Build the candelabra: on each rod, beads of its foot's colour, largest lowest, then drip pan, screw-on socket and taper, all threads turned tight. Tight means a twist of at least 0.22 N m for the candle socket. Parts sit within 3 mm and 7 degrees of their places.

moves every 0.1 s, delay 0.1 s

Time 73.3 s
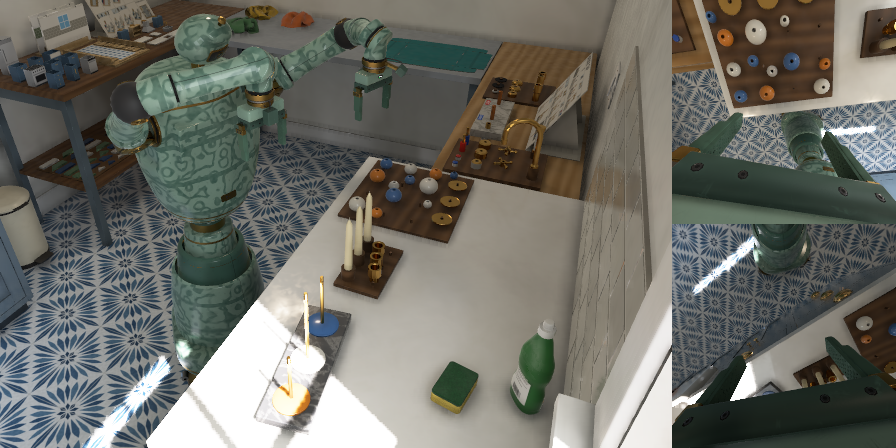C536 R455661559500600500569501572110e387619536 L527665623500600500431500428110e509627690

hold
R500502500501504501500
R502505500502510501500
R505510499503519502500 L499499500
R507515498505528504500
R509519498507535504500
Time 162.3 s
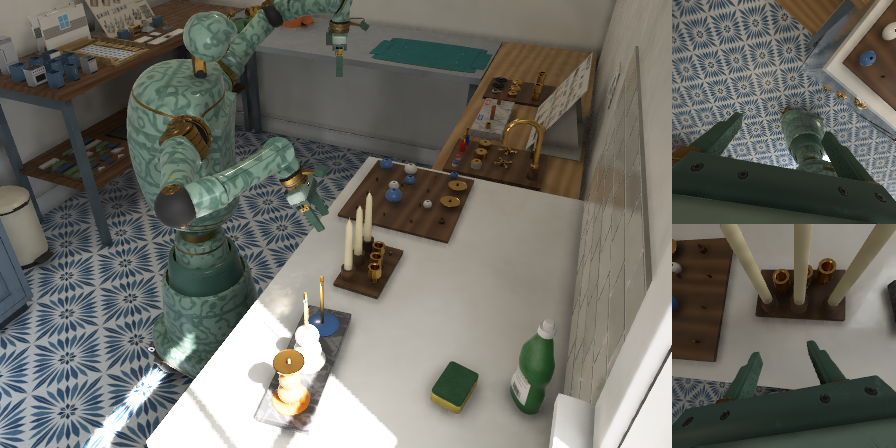C536 R494705549549587494488500401063e419660498 L503665711500600500499500400110e444628748

R512504551501495500500e548483517
R513504551501495500500e549485523
R514504550500495500500e547488527
R513504550500495500500e546490531
R513503551501496500500e544491535 L499499500
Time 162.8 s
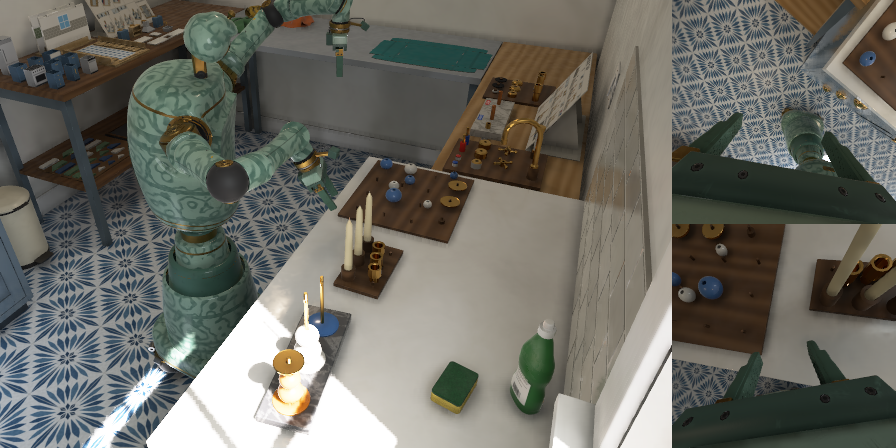C536 R501708577550587498497499400063e445652512 L503665711500600500499500400110e444628748

R514503550501496500500
R514504550500495500500
R514504550500495499500
R514503550501495499500
R514503550501495500500
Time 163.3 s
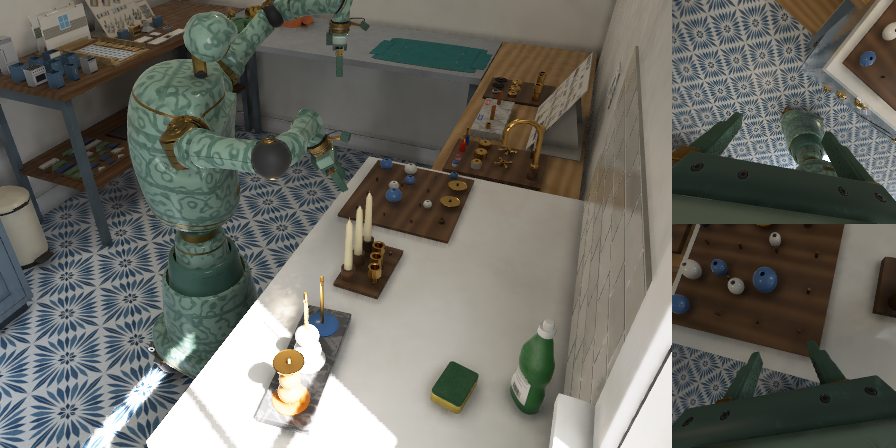C536 R509710605550587502505500400063e465651534 L503665711500600500499500400110e444628748

R513503546501496500500
R511502541500496499500
R508501530500497499500
R506500519
R503500508501499500500
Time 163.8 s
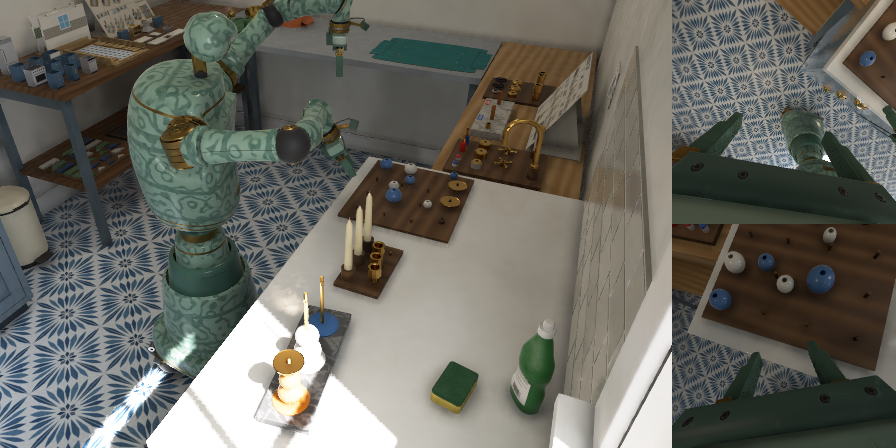C536 R514712625550587505510500401063e473652552 L503665711500600500499500400110e444628748

R501500502
hold
hold
R499498499 L499499500
R499493499500500499500e498496500 L498493500500500499500e496491499
R499485500e497493500 L498484500e494481498
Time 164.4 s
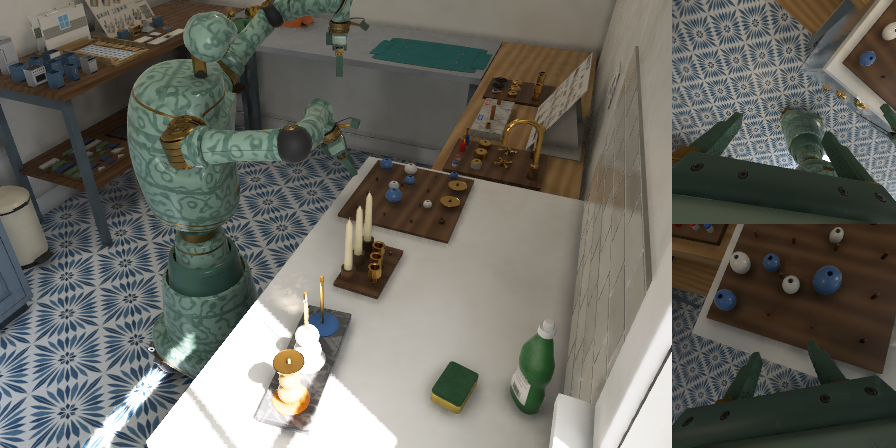C536 R514712626550587506511500401063e473652552 L503665711500600500499500400110e443626748

R499479500e495490500 L498479500e495475496
R499481499e495491500 L499481500e497477496
R500488499e497495500 L501487500e499484496
Re499502500 Le500494498
R501500500 L501500500
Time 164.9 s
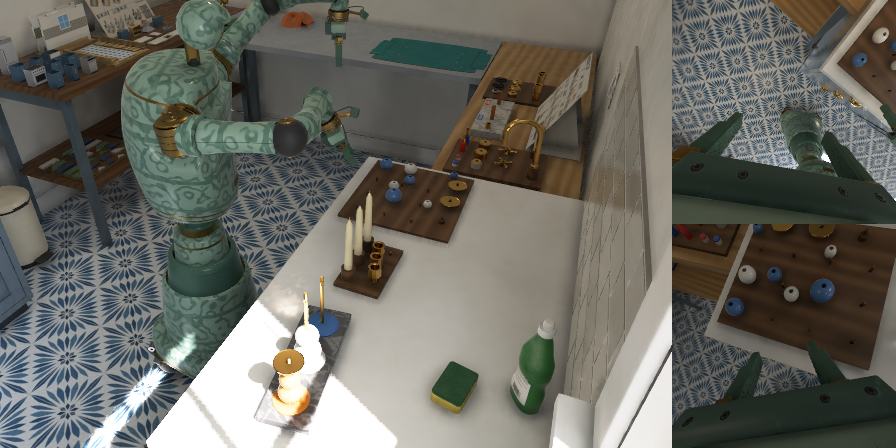C536 R514703625550586506511500401063e471649551 L503656711500600500498500400110e442617746

L500500500
hold
hold
hold
B502501500
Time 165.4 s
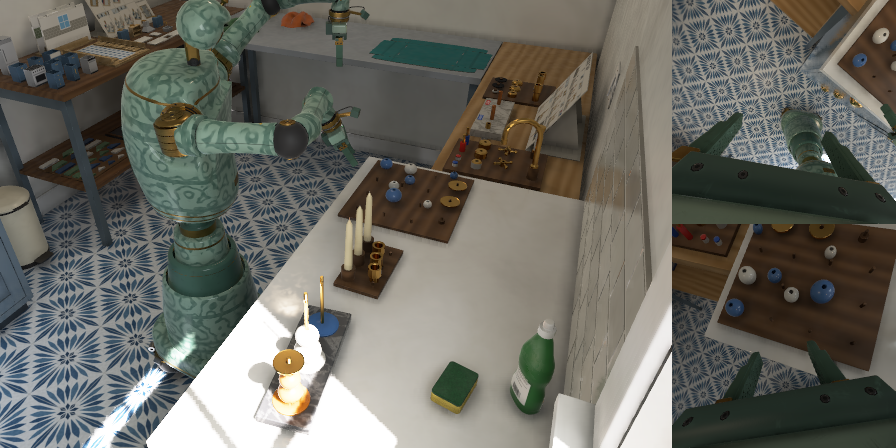C536 R514703625550586506511500401063e471649551 L503656711501600500499500400110e442617746

B505502500
B509504501
B512505501
B515506501
B517507501
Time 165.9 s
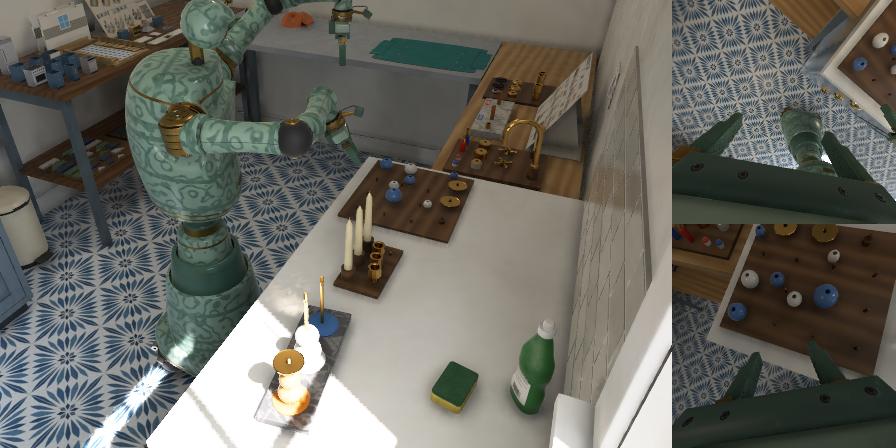C536 R519703628550586506511500401063e477649554 L507656713501600500499500400110e447617749

B520509502
B522509502
R500500501 B523510502
B523510502
B524510502
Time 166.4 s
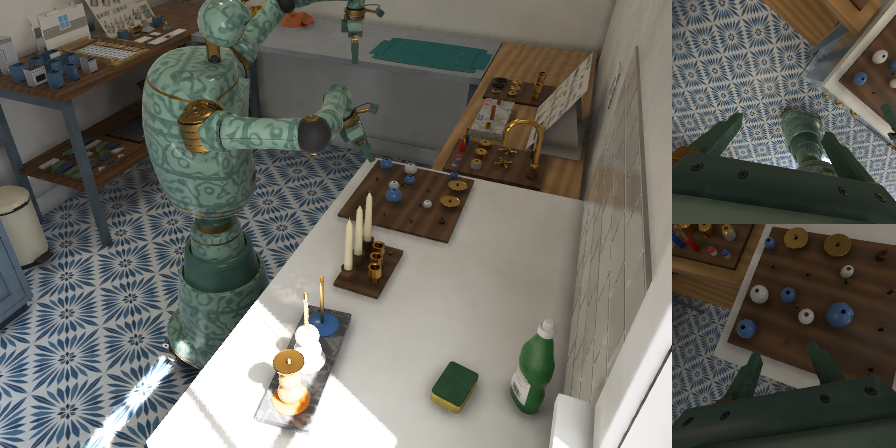C536 R530703633550586506512500401063e489649559 L518656719501600500499500400110e458617754

B524510502
B524510501
B522510501
B520509502
B519508502
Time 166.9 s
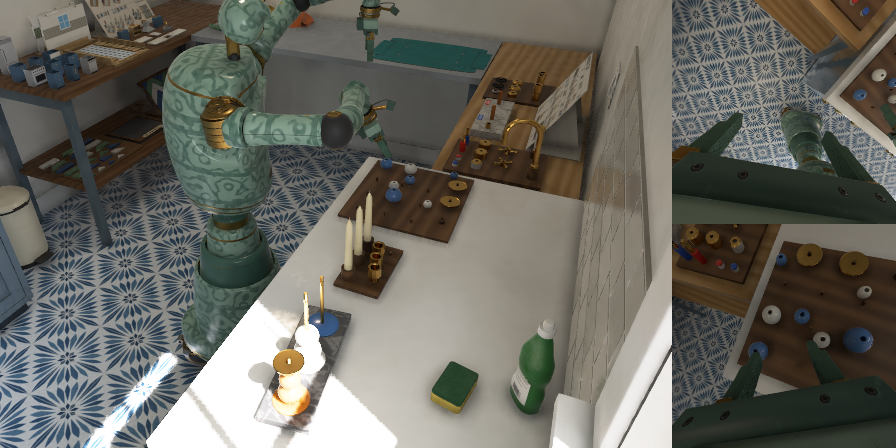C536 R543703640550586507513500401063e503649565 L531656725500600500500500400110e470617760

B517507501
B513506501
B510504501
B507503501
B504502500
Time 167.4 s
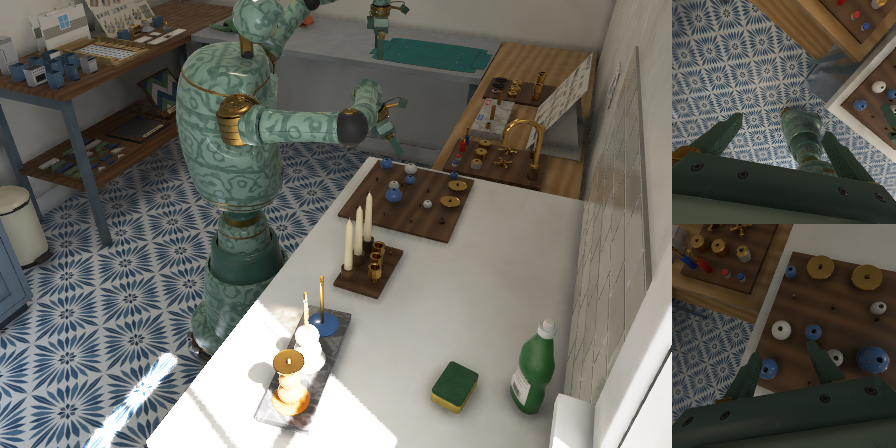C536 R551703644550586507513500401063e510649569 L538656729501600500501500400110e476617763

hold
hold
hold
R503507501500500500493
R508517502
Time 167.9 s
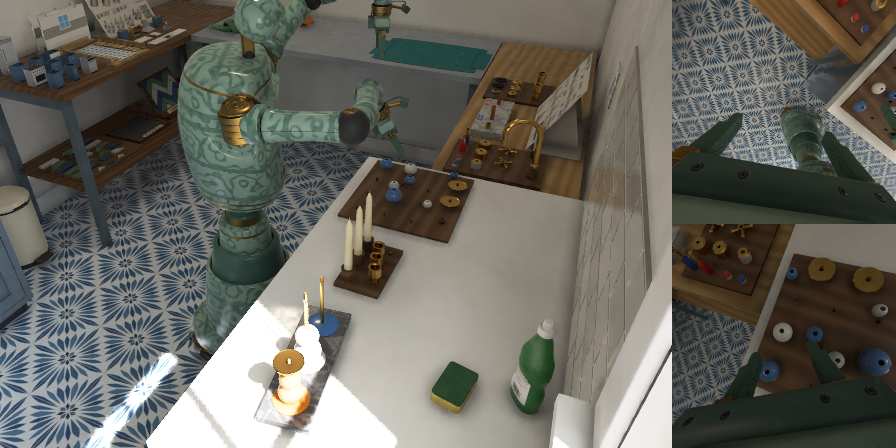C536 R551703644550586507513500401060e510650569 L538656729501600500501500400110e477617763

R513525503
R515530503
R514528503
R512524503500499500500
R511521502
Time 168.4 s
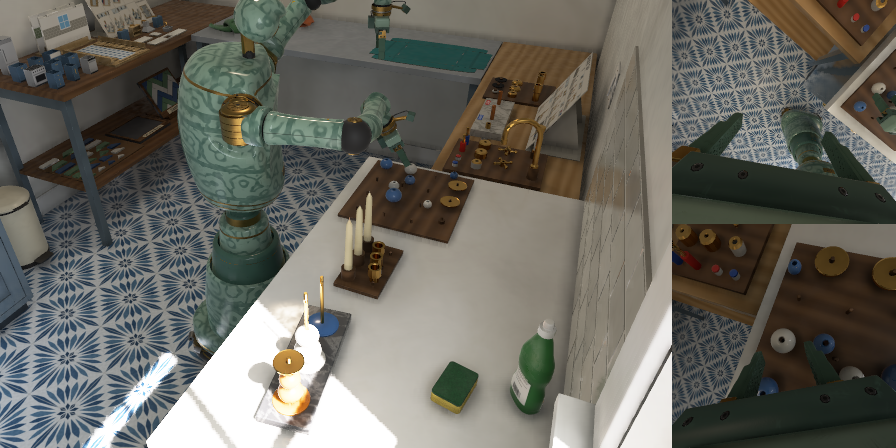C536 R559718646550587507513500401056e512660573 L538656729501600500501500400110e477617763

R511520501
R508515501
R505508500
R502503500
hold
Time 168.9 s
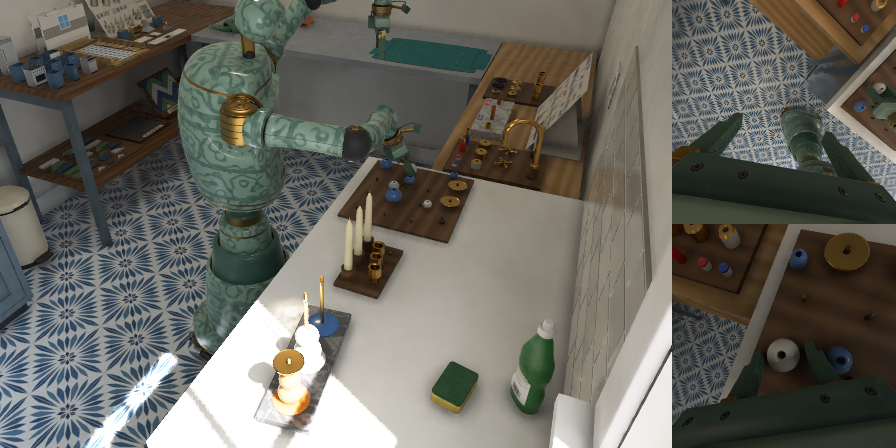C536 R563726646549587507514500401056e512664575 L538656729501600500501500400110e477617763

hold
R499500500500500500482
hold
hold
hold
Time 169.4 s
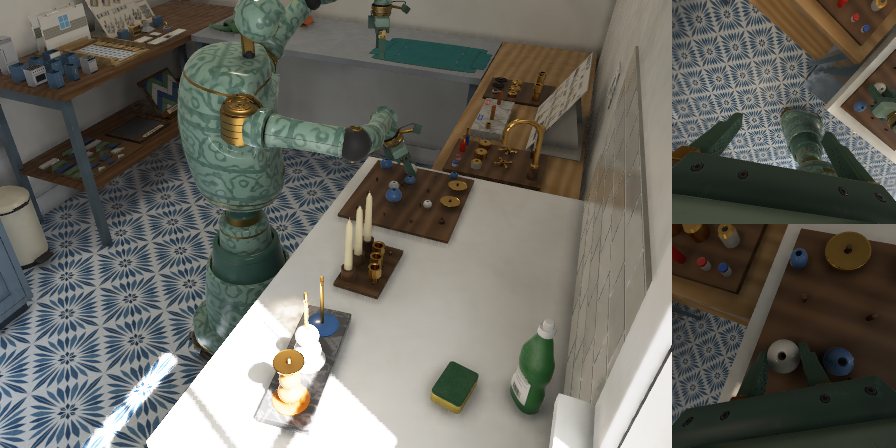C536 R563726646549587507514500401040e512665575 L538656729501600500501500400110e477617763

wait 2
R500489500
R499477498
R495466491500501500500
R491463481500502500500
R485468469500503500500
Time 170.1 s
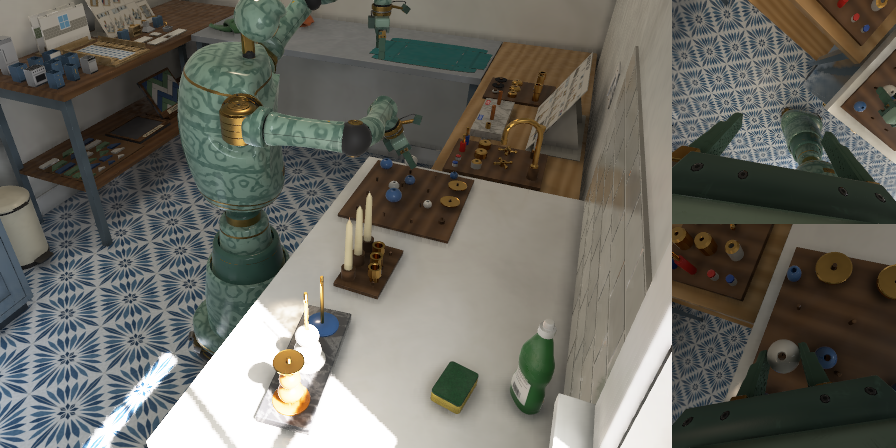C536 R562713642550587506512500401040e511657570 L538656729501600500501500400110e477617763

R481475458500503500500
R479479454500504500500
R478480453500504500500
R478480454499504500500
R478480453499504501500
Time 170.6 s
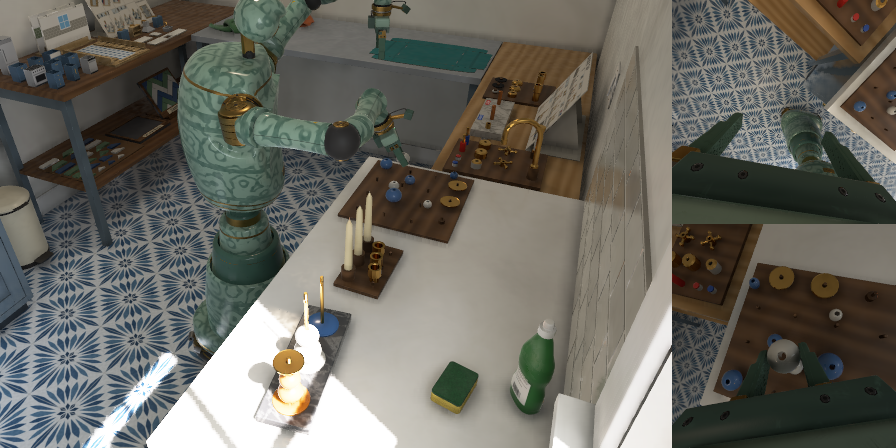C536 R551701618551586503506500400040e500649547 L538656729501600500501500400110e477617763

R478480453500504501500
R478480454500505501500
R479480454499505500500
R479481454499504500500
R478481453500504500500
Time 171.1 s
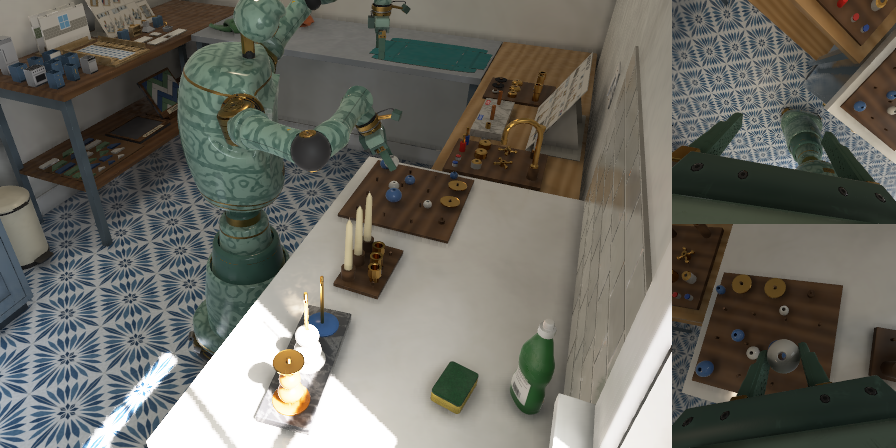C536 R539691593551586499498500400040e481646527 L538656729501600500501500400110e477617763

R478480453500504501500
R479480453500504501500
R479480454499504500500
R478480453499505500500
R478481453500505500500
